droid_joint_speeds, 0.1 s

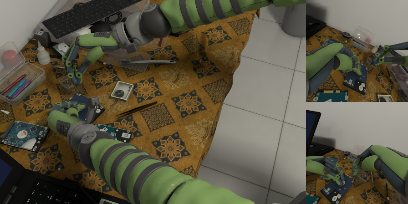R joints -17 67 -17 56 -90 -13 104, 933 10 806, 30 45 -84, 92 8 38, 0, tips 15 38 146, 23 47 144, 7 53 144. L joints 10 67 21 63 52 5 -32, 915 59 759, 23 -79 -57, -95 -30 4, 0, tips 15 -32 146, 21 -50 144, -1 -33 81. Torso joints 312. Camera 531 489 1453, 24 -58 -78, -92 -38 0

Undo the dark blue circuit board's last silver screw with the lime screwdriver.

[-0.53, 0.10, -0.88, 0.16, 1.60, 0.01, -0.56, 1.00, 0.000, 0.000, 0.000, 0.000, 0.000, 0.000, 0.000, 0.000, 0.000, 0.00, 0.00, 0.00, 0.00, 0.00, 0.00, 0.00, 1.00, 0.000, 0.000, 0.000, 0.000, 0.000, 0.000, 0.000, 0.000, 0.000, 0.000]
